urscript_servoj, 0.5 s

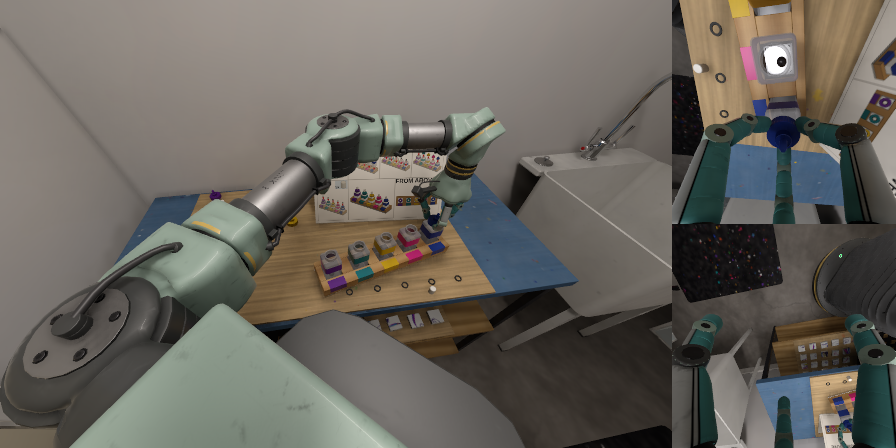R joints -6 112 22 118 -101 113 87, 334 -421 278, 0 0 -100, 0 100 0, 142, tips 0 -82 147, 71 41 147, -71 41 147. L joints 92 10 -91 65 -123 109 97, 594 39 121, 0 0 -100, 21 98 0, 31, tips 0 23 145, 21 -12 145, -21 -12 145. Torso joints 345. Base. Head 32 47. Camera 92 40 559, 57 37 -73, 54 -84 0
servoj([-0.1132, 1.9546, 0.3862, 2.0562, -1.7574, 1.9658, 1.5204]) # right
rq_move(0) # right
set_thumb([0.000, -0.082, 0.147]) # right
set_index([0.071, 0.041, 0.147]) # right
set_middle([-0.071, 0.041, 0.147]) # right
servoj([1.5995, 0.1745, -1.5881, 1.1266, -2.1535, 1.9089, 1.6971]) # left
rq_move(199) # left
set_thumb([0.000, 0.023, 0.145]) # left
set_index([0.021, -0.012, 0.145]) # left
set_middle([-0.021, -0.012, 0.145]) # left
set_torso([0.345])
set_base([0.000, 0.000, 0.0000])
set_head([0.5652, 0.8199])

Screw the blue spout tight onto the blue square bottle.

servoj([-0.1147, 1.9552, 0.3865, 2.0548, -1.7570, 1.9650, 1.5197]) # right
servoj([1.6519, 0.1705, -1.6984, 1.1249, -2.0156, 1.8126, 0.7323]) # left
rq_move(225) # left
set_thumb([0.000, 0.005, 0.136]) # left
set_index([-0.002, 0.002, 0.132]) # left
set_middle([0.004, 0.001, 0.131]) # left
set_base([0.000, 0.000, -0.0005])
